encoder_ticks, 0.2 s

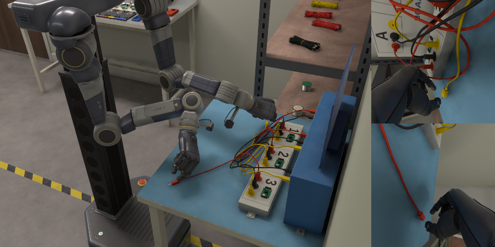R joints -30 12 -2 88 -54 -111 37, 386 -202 39, -38 -55 -74, 82 -57 0, 8, tips 15 30 124, 15 63 126, 6 44 74, -10 40 66, -22 39 59. L joints -18 21 -2 76 -48 -72 10, 557 207 38, 1 67 -74, -100 1 0, 8, tips 15 -30 124, 15 -64 126, 6 -43 74, -10 -40 66, -21 -39 60. Torso joints 613. Base. Camera 850 -964 896, -39 70 -59, 89 45 -5
1705,2181,2021,3045,1433,789,2473,8,15,30,124,15,63,126,6,44,74,-10,40,66,-22,39,59,1841,2285,2023,2916,1506,1229,2167,8,15,-30,124,15,-64,126,6,-43,74,-10,-40,66,-21,-39,60,613,0,0,2048

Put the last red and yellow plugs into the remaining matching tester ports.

1707,2176,2023,3026,1439,806,2491,8,15,30,124,15,63,126,6,44,74,-10,40,66,-21,39,59,1843,2282,2023,2898,1508,1249,2179,8,15,-31,124,15,-64,126,6,-43,74,-10,-40,65,-21,-39,59,613,0,0,2048
